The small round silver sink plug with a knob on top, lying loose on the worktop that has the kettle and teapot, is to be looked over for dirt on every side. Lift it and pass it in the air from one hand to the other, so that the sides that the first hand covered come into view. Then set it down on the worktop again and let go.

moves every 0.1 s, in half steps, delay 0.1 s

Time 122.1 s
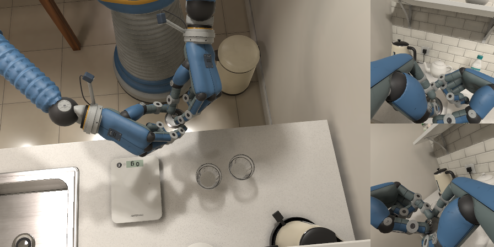C572 R484731325573554542557486419037t526531698i526618700m511569613r482565600e340679397 L487725329451574455443512581003t527445697i529404699m511428601r482431590e508590443

Rm500500495r500501496 Lt502492498i501507498
Rm500500495r500501496 Lt501497499i500502499
Rm500500495r500501496 L501496503t500501500i500499500
Rm500500495r500501496 L506488509t500501500i500499500
L513480513t500501500e505498503
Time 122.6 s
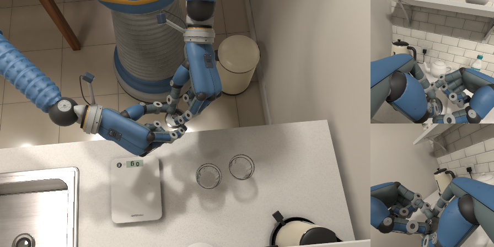C572 R483731325573554542557486419037t527531698i526618700m511569605r482566593e340679397 L487725329451574455443511581005t527446698i529403699m511428601r482431590e508589443

Rm500502498r500502498 L523468523e516488513
R501496503 L532462531t500501500m500500501r500500501e532480521
R507498497500502500500m500502499r499502499 L546454543499500502500t500502500m500499506r500502507
R515502491501506503500 L560454551499500504500i500499500m500500508r500504510
R520506487501512506500 L576456560502500508500t500502500m500502513r500504511
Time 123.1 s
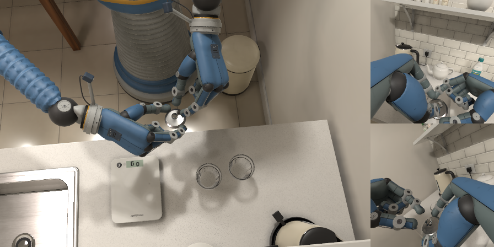C572 R484731324573554542556486419038t526531698i526618700m511572602r481569590e341679397 L494718335451574454443512581007t526448698i529403699m511428605r482433594e516582452

R524508485501520506500 L586460566501502513500i499499500m499501507r500501509
R524512485502528508500 L593466573502502516500i499499501m499499505r500500506
R527516484502534511500 L596472576501502517500m500500504r500500504
R526516486504538512500 L593480573502502516500m500500504e662518574
R522520488503540514500 L586486569502502516500e650528575
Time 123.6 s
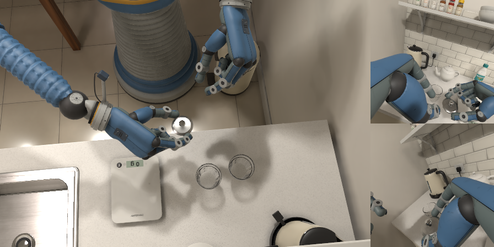C572 R490735319577557529540491409038t526531698i526618700m511572601r481569590e345668396 L514709350444569454442506581008t526449698i529401700m511429617r482436606e549579470

R518522490503540514500 L574492559501502513500m500500502
R515524491502540516500 L562494551502502508500m500501502
R513526492503540517500 L548494539501502506500
R510528492503542517500 L535494530
R510530492505542518500 L518496519501500503500
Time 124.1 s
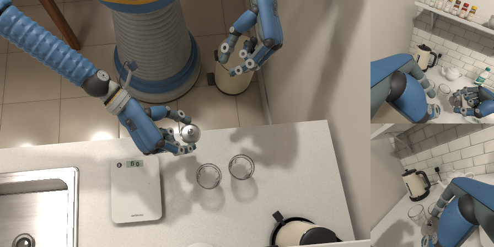C572 R496741316577563506510497401038t526531698i526618700m511572601r481569590e364644397 L530708362438564456443501582008t526449697i529401700m511430620r482436606e572584486

R509532494505540518500e689410544
R509532494504540519500e700428556
R508534496504542519500e699450565
R507536497502542518500e688476567
R507538500502540518500e672502563 L498496503
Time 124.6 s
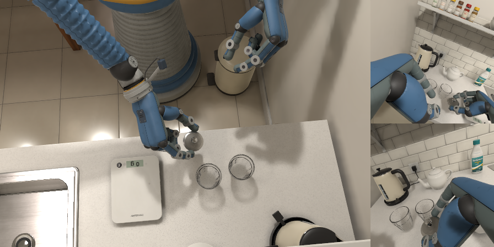C572 R498750312569571485477501403038t526531698i526618700m511572601r481569590e400629408 L532708364437564456443500582008t526449697i529401700m511430620r482436606e573584487

R509548501503536517500e640528549
R509558501503532514500e601554526
R506568502501520510500e546576492
R502570501500510507500e499588466
R497560501e473584458
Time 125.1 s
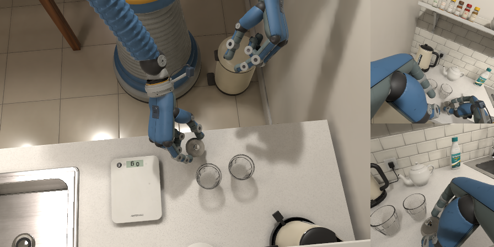C572 R500763311557577472455500411038t527531698i526618700m511572601r481569590e416638411 L532708364437564456442500582008t526449697i529401700m511430620r482436606e573584487

R496544502e466574461
R496524502498500499500e471556471
R498512503e478544478
R498504503e482536483
R498504503e483532486
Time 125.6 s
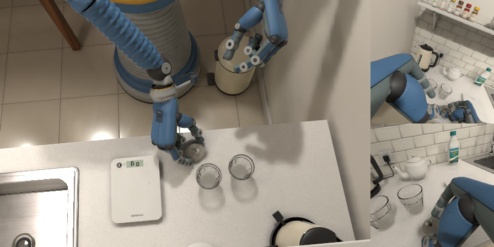C572 R500772311555578471454499411038t526531698i526618700m511572601r481569590e409648405 L532708364437564456443500582008t526449697i529401700m511430620r482436606e573584488

R496502502
hold
hold
hold
hold
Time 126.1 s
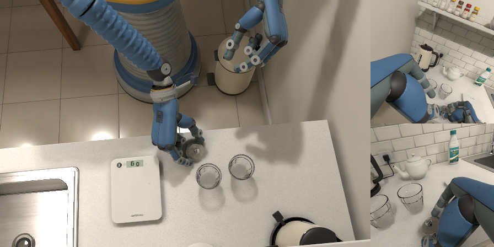C572 R500773311556578471454500411038t527531698i526618700m511572601r481569590e408649403 L532708364437564456443500582008t526449697i529401700m511430620r482436606e573584488

hold
R493496503 L494494501
L493494503
hold
hold
hold
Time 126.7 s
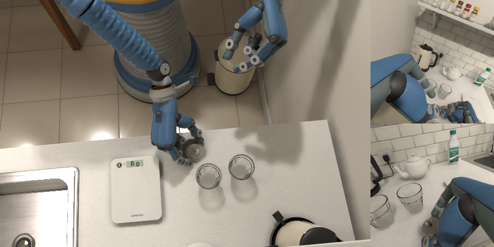C572 R499773311556578471454500411038t527531698i526618700m511572601r481569590e407649403 L531708364437564456443500582008t526449697i529401700m511430620r482436606e573584488

Rt501510499i501490499 Lt500503501i500497500
Rt500504500i500496500 Lt500512500i499489499
Rt500499500i500501500
Rt500498500i500502500 Lt500508500i499492500
Rt500497500i500503500
Rt500496500i500504500
